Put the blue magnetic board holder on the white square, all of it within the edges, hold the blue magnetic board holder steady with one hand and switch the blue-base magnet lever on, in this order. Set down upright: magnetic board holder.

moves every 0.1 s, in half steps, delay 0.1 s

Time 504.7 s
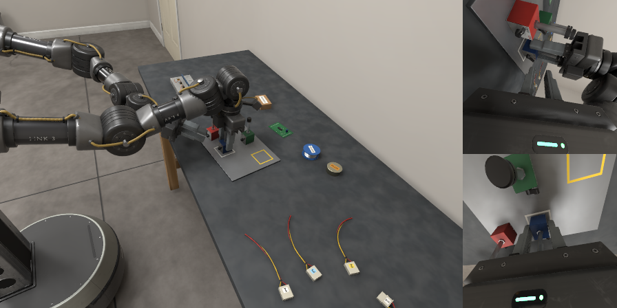C543 R501649417494600497552500415041e437613386 L486638414593527476527404493020e380611481

hold
R500498500 L498500501
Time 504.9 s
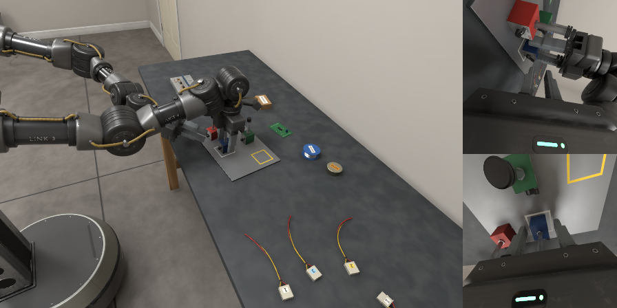C543 R502649417494600497552500415053e437613386 L486638414593528476527404493020e380611481

R500488500 L490494502
R498478501 L482488504e499490518
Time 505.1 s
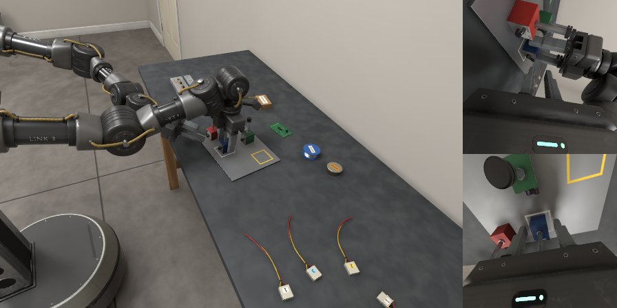C543 R502648417494600497552500415053e437612386 L486638414593528476527404493020e380611482

R497474503501498502500e505470511 L479484503
R497470503e507444521 L476484504
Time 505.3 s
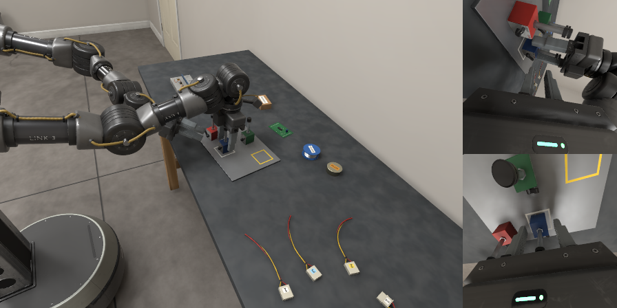C543 R501646417493600497552501415053e437612386 L484637414593527476527404493020e380610483

R502446499499500498500e510404533 L464476508
R504422500e507388534 L449464508
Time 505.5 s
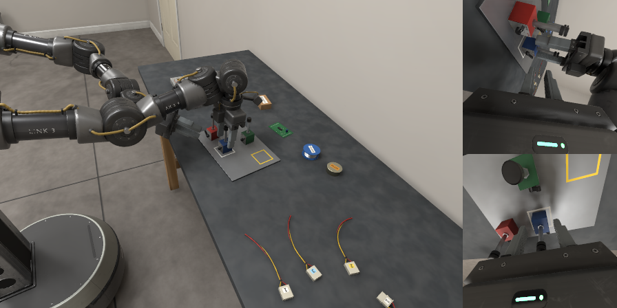C543 R501643417493600497553501415053e438607388 L481635415593528476527404493020e380610486

R505410502e500386529 L445462510
R506404504e498388521 L457470506
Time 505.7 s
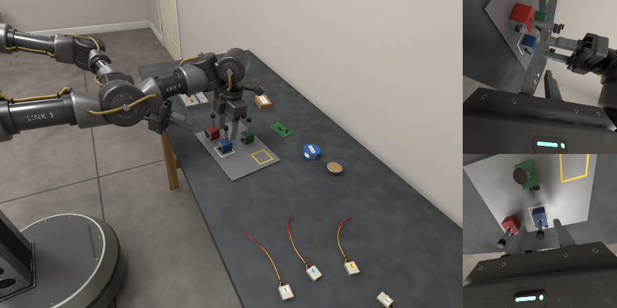C543 R502635417494600497553501415053e439595392 L475631416593527476527404493020e379609490

R509412505 L473482503
R509438505
